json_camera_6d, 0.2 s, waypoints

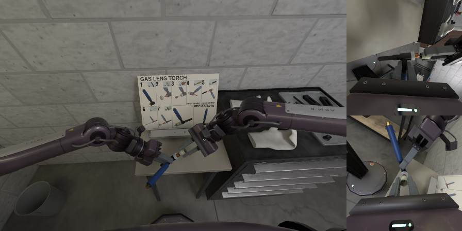R 41 142 540, -69 58 44, -51 -82 28, 20. L -20 182 546, 77 49 41, 63 -52 -57, 13. Base. Camera 652, 0 -66 -75
{"right": {"position": [0.041, 0.142, 0.540], "rotation": [-0.515, 0.031, -0.857, -0.508, -0.816, 0.275], "gripper": 0.020}, "left": {"position": [-0.020, 0.182, 0.546], "rotation": [0.068, -0.700, 0.710, 0.633, -0.520, -0.573], "gripper": 0.013}, "base": [0.000, 0.000, 0.000]}

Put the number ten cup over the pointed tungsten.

{"right": {"position": [0.040, 0.143, 0.541], "rotation": [-0.514, 0.031, -0.857, -0.508, -0.816, 0.275], "gripper": 0.000}, "left": {"position": [-0.020, 0.182, 0.546], "rotation": [0.068, -0.701, 0.710, 0.633, -0.520, -0.574], "gripper": 0.000}, "base": [0.000, 0.000, 0.000]}
